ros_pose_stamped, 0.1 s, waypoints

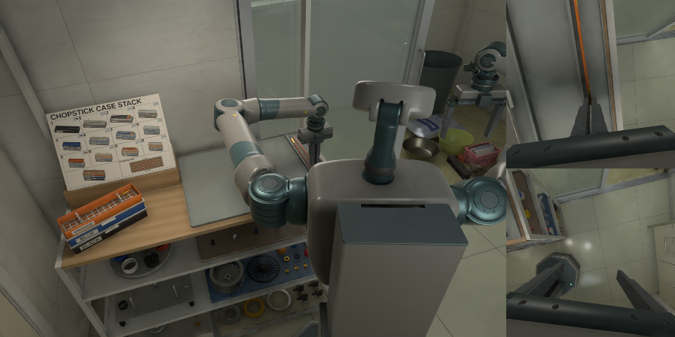R 469 -379 277, 0 0 -100, 0 -100 0, 128. L 620 96 52, 1 0 -100, 36 -93 0, 6. Base. Camera -570 186 951, 78 11 -61, 8 -99 -7
right_pose: {position: {x: 0.4693, y: -0.3794, z: 0.2773}, orientation: {x: -1.000, y: 0.000, z: 0.001, w: 0.001}}
right_gripper: {position: 0.1280}
left_pose: {position: {x: 0.6199, y: 0.0956, z: 0.0517}, orientation: {x: 0.983, y: 0.185, z: 0.004, w: 0.001}}
left_gripper: {position: 0.0058}
base: {forward: 0.0000, left: 0.0000, turn_left: 0.000}

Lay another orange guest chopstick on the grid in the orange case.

right_pose: {position: {x: 0.4693, y: -0.3793, z: 0.2775}, orientation: {x: -1.000, y: 0.000, z: 0.000, w: 0.000}}
left_pose: {position: {x: 0.5853, y: 0.1692, z: 0.1445}, orientation: {x: 0.957, y: 0.291, z: 0.000, w: 0.000}}
left_gripper: {position: 0.0000}
